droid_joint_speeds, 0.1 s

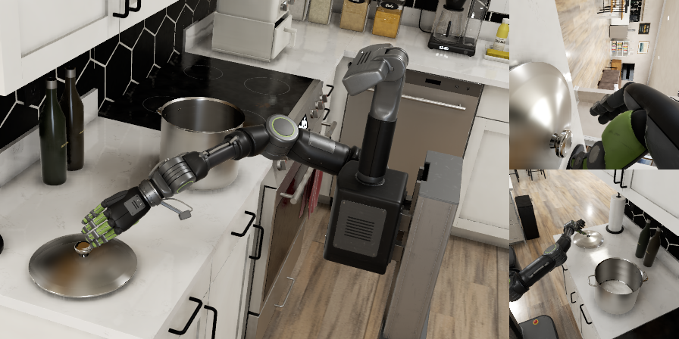R joints 110 -8 72 59 -96 -28 -16, 591 273 104, 71 1 -70, 7 99 9, 54, tips 16 15 113, 25 85 113, 7 85 114, -12 85 111, -29 85 97. Torso joints 735. Camera -30 1430 996, 21 -85 -47, -95 -30 11

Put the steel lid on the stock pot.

[-0.03, -0.06, 0.01, -0.10, 0.05, 0.00, -0.08, 0.35, 0.000, 0.000, 0.000, 0.000, 0.000, 0.000, 0.000, 0.000, 0.000, 0.000, 0.000, 0.000, 0.000, 0.000, 0.000, 0.000]
